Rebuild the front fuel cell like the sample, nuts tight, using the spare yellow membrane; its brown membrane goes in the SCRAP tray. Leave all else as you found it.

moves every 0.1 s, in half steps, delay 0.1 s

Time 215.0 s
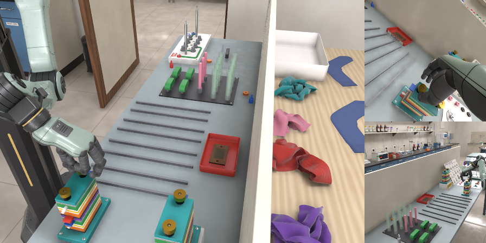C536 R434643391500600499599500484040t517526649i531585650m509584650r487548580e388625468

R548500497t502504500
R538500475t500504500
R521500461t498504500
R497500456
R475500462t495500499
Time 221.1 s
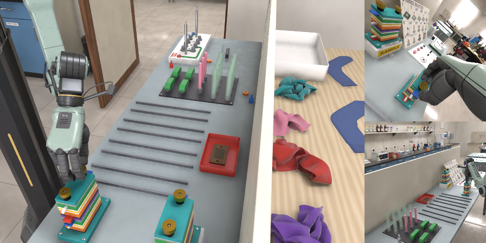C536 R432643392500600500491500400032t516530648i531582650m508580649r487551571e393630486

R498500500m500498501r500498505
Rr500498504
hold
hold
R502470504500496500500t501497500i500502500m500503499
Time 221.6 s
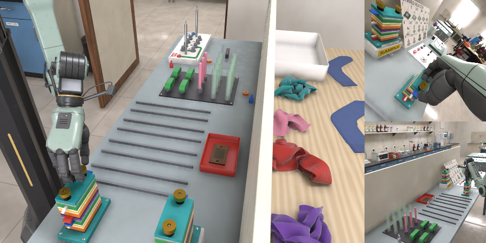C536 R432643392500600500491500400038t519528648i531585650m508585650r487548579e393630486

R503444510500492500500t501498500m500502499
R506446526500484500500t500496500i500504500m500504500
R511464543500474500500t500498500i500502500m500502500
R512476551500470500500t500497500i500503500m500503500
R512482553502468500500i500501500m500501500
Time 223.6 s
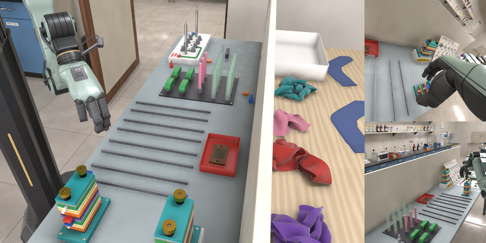C536 R439625422500600500552500415055t519519648i531593650m509593650r487548580e389632494

hold
hold
hold
hold
hold
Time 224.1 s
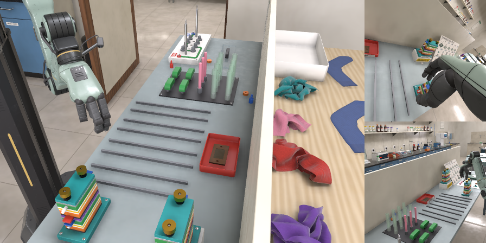C536 R439625421500600500552500414055t519519648i531593650m509593650r487548580e389632494

done
